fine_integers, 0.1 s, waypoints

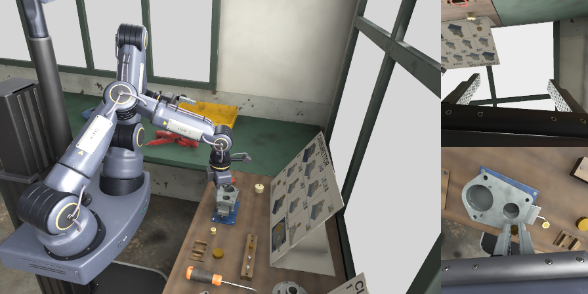R 430 113 92, 0 0 -100, 45 -89 0, 11. L 217 477 230, 98 1 -18, 2 98 18, 110. Base. Camera 564 -691 757, -14 85 -50, 98 20 5
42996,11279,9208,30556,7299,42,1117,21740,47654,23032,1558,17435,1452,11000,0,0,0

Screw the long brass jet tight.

42997,11292,9204,30543,7388,26,2417,21753,47599,23047,1562,17428,1459,11000,24,52,3
